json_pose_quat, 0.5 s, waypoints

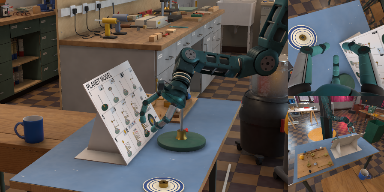R 354 453 154, 37 48 -79, 83 -56 4, 39, tips 0 -28 152, 24 14 153, -24 14 153. Base. Camera -516 1591 647, 60 -76 -27, -78 -62 0
{"arm": {"position": [0.354, 0.453, 0.154], "rotation": [0.132, -0.834, -0.449, -0.293], "gripper": 0.039, "thumb": [0.000, -0.028, 0.152], "index": [0.024, 0.014, 0.153], "middle": [-0.024, 0.014, 0.153]}, "base": [0.000, 0.000, 0.000]}

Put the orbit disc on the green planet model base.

{"arm": {"position": [0.232, 0.515, 0.105], "rotation": [0.067, -0.703, -0.641, -0.301], "gripper": 0.040, "thumb": [0.000, -0.028, 0.153], "index": [0.025, 0.014, 0.153]}}
